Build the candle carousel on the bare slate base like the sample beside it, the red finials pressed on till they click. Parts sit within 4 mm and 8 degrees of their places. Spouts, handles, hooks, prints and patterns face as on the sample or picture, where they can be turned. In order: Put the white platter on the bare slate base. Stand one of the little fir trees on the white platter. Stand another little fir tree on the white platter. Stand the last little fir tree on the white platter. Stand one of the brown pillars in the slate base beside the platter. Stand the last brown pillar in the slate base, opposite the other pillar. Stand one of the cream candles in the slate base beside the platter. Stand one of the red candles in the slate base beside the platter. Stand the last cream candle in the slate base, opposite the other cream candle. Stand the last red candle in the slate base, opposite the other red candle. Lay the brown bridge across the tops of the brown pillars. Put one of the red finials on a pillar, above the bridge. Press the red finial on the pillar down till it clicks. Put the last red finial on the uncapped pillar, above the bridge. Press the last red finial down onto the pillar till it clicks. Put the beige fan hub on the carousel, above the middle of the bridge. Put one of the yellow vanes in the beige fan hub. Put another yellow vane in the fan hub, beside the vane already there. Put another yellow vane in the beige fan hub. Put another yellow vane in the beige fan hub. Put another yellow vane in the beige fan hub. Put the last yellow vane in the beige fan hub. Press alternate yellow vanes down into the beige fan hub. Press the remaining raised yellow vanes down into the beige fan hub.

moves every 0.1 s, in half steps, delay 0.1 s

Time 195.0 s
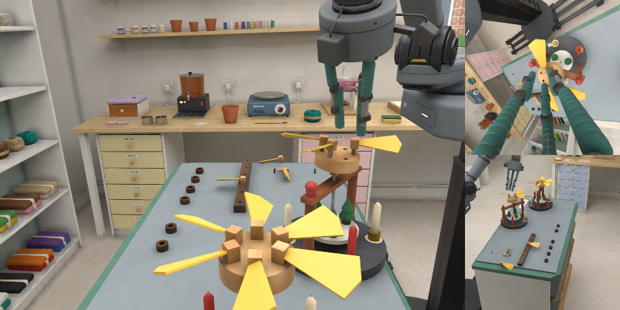C519 R547538396518591538522534408031e571464413

R468488556495516508500
R461508567493520509500
R457528576491522512500
R456542579491522512500
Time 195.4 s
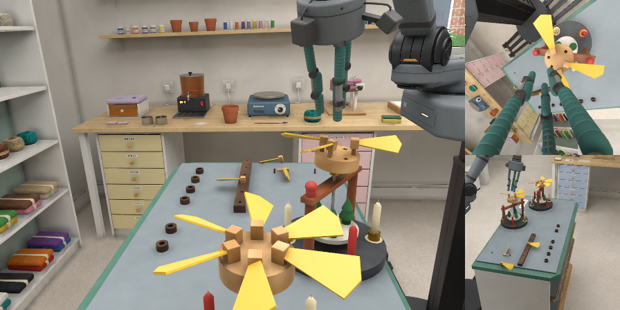C519 R539536410516594530507530405031e570456429

R456550579491522512500
R454558576491522512500
R456560575491520512500
R457560576491520512500
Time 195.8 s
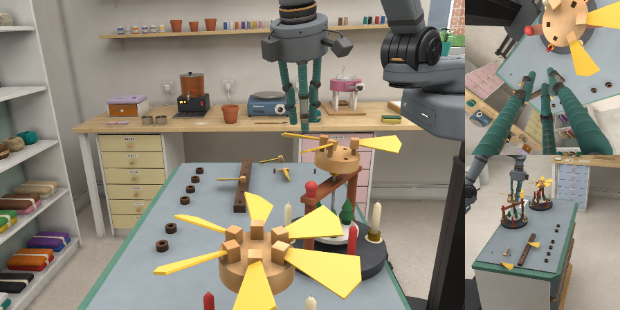C519 R531546425512597523490524403031e567454439

R456558575490520515500
R454558576490520515500
R454560576491522512500
R455560578491522512500
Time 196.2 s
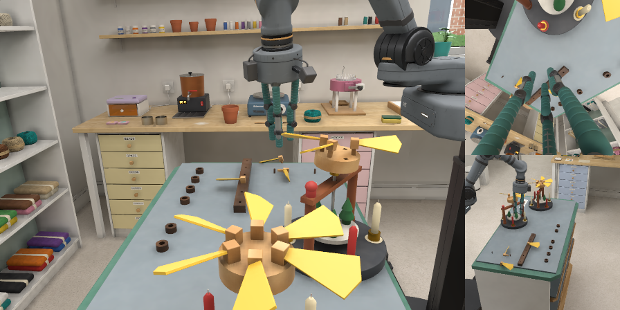C519 R520561443505599514471515405031e559455453

R455560578492520514500
R457560576490520515500
R456558575490520515500
R456558575492520514500
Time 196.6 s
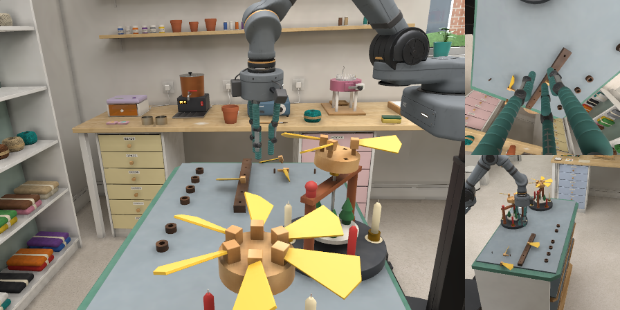C519 R511573458499600507457506410031e553458462

R459554568493518511500
R467544554493514509500
R477536537495510508500
R487534517
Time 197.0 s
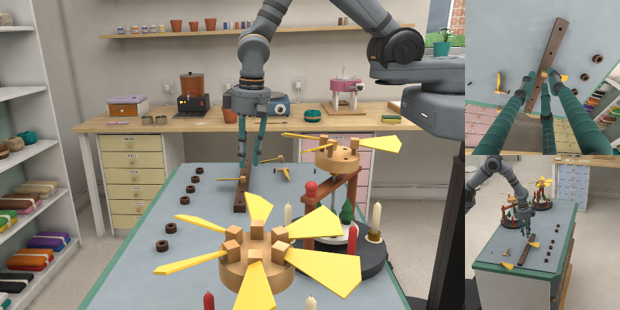C519 R502586473492600502444497417031e543466474

R494528506
R497514499501500502500
hold
hold
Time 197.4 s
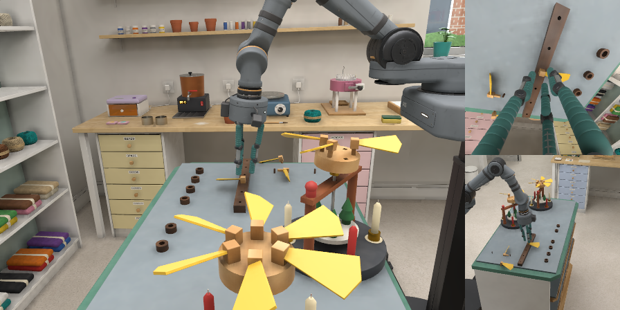C519 R501591475490600501443495418031e541468475

hold
hold
R498518501500500500496
R496532500
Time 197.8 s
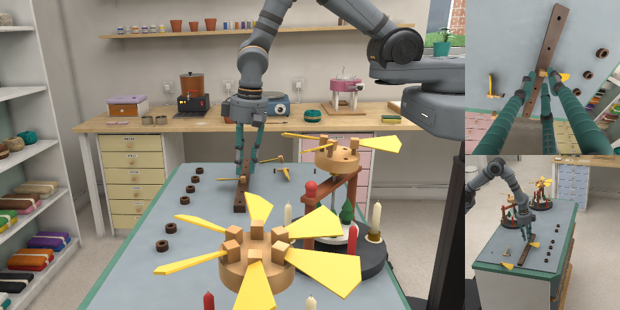C519 R501590475490599501443495418031e541468475

R496536500
R496530500
R498516501
hold
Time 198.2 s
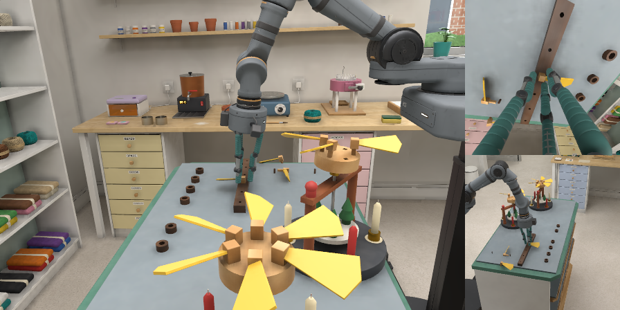C519 R500597475490599501443495418027e537473475

hold
R500500500500500500473
hold
hold
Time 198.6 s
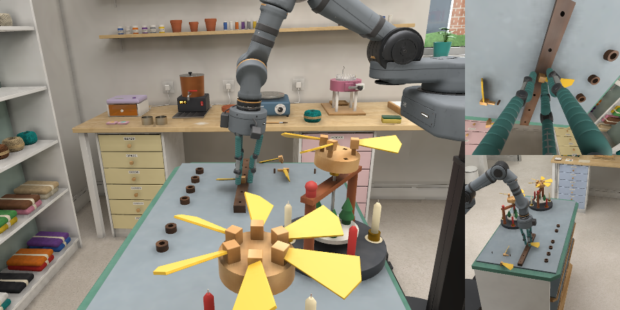C519 R500598475490599501443495418027e537474475

hold
hold
hold
hold
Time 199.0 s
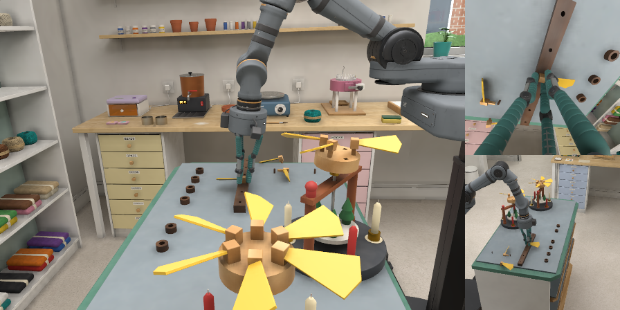C519 R500598475490600502443496418017e537474475

hold
hold
hold
R499480498
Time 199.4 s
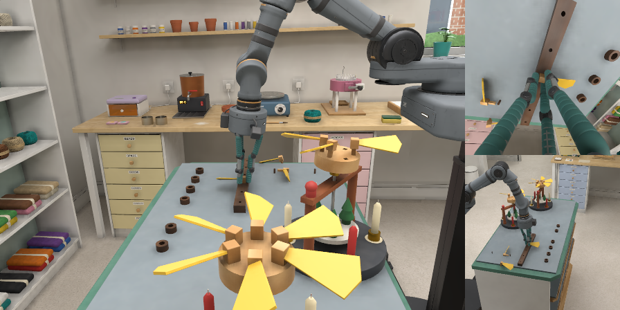C519 R501598475490600502443496418016e537474475

R500460496
R506454487499492503500
R517456474500482500500
R533452457502472499500
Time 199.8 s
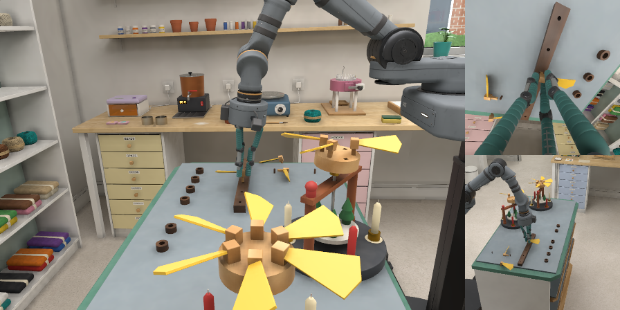C519 R501591474489599501445495417016e541469474

R543442442502462499500
R550436436503456498500
R551434433503454498500
R550434431503454498500
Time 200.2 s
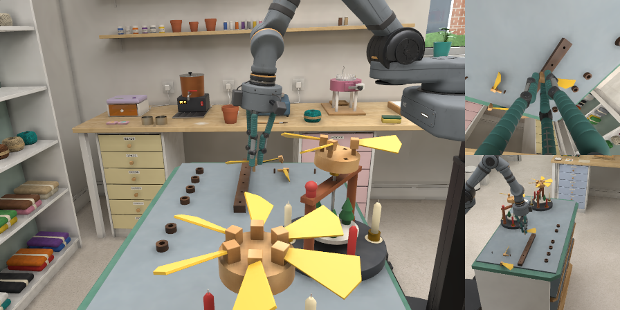C519 R510579463489599500469497405016e552458468

R550432431502454496500
R553432432502454496500
R553432432502454496500
R552432430502454496500
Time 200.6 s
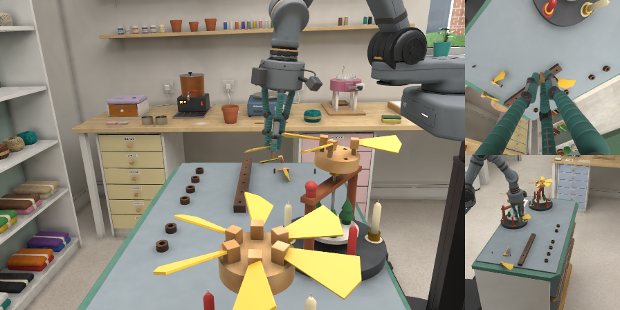C519 R521564448489599499503499400016e568449463

R552432430503454498500
R552432430503454498500
R552432430502454496500
R550434431502452496500
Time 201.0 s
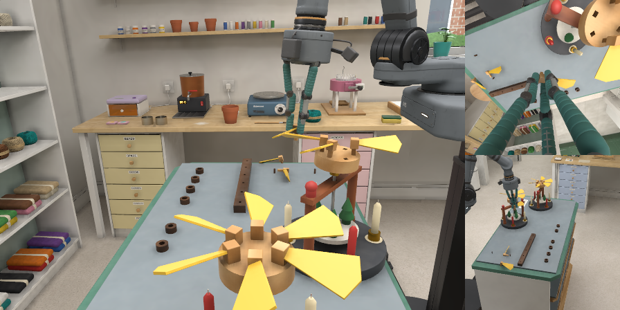C519 R534547431491600498541502409016e585444460

R549436429503452498500
R547444426502452499500
R543454424502452496500
R531472423502452496500
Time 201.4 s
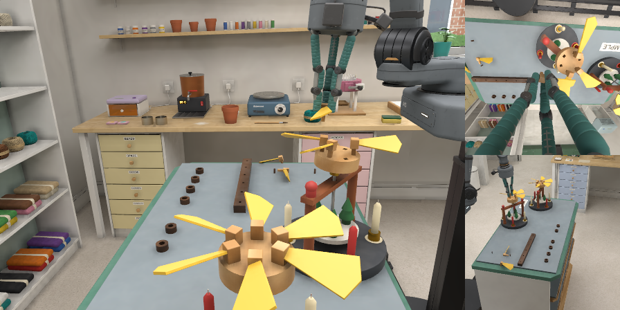C519 R544534416492600496571503430016e590443457

R518494424502454499500
R504520428502456499500
R494538434502462499500
R489546442500468500500
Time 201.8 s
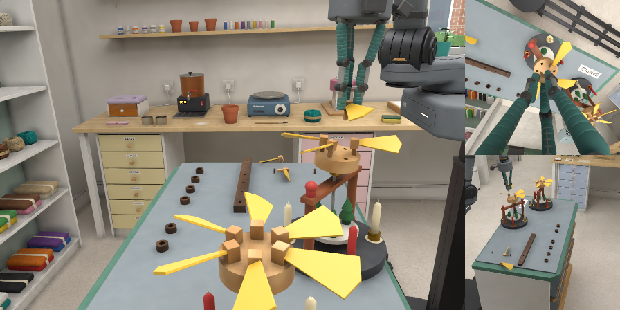C519 R548534402495600497589503455016e587445449

R488544452498474501500
R493538472498482501500
R496532489
R499518498
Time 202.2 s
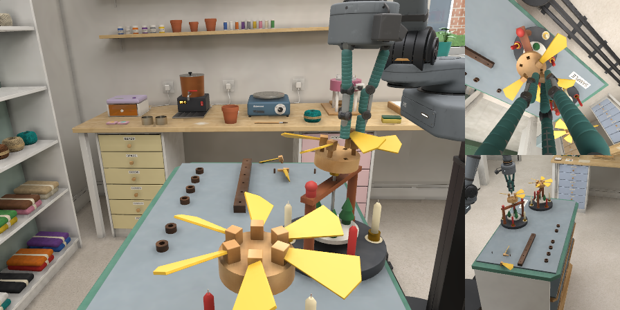C519 R546543392496600497596503473016e582449439

R498506501
hold
R500500500500500500500
hold
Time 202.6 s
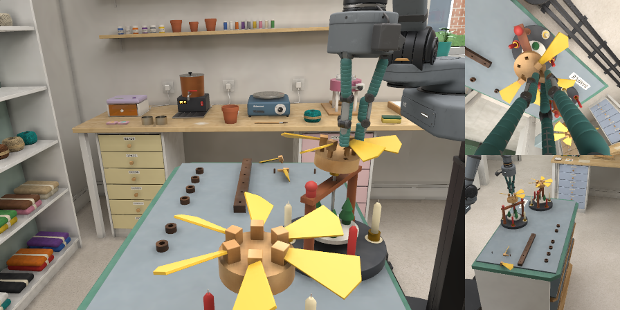C519 R546545392496600496596503474016e581449438

R500500500
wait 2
R500502500
R500506500503504501500
R500510500505504501500
R500510500
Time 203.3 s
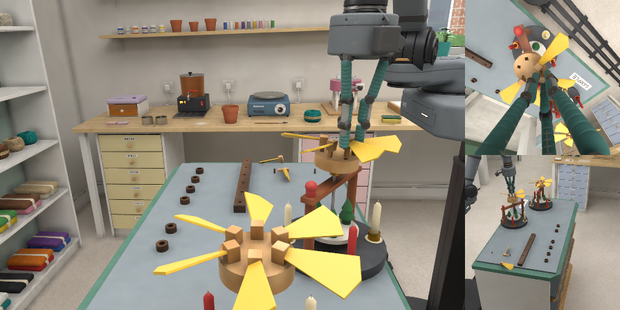C519 R546547392495600498596504472016e581449437

R500512500
R499512503
R501510502
R500500500
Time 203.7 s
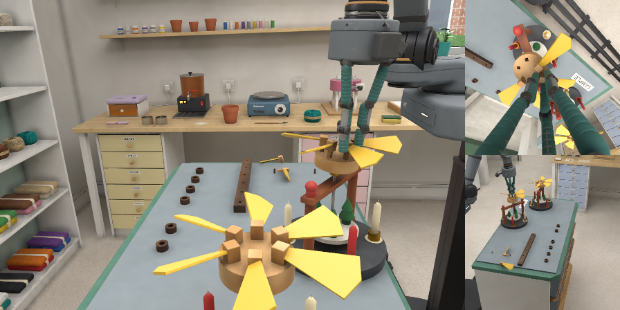C519 R546548392494600498596505472016e581450436

hold
hold
hold
hold
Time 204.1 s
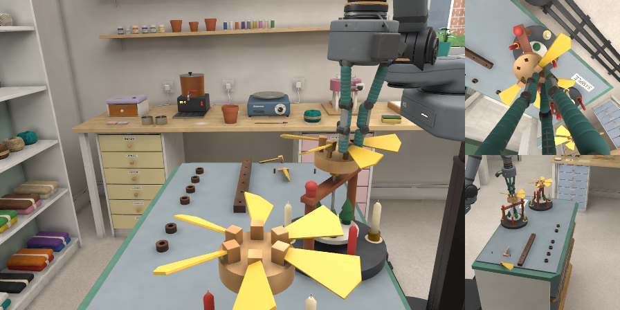C519 R546548392495600499596505472016e580450436

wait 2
R500500500
R500502500499502498500
R500504500500502496500
R498504501
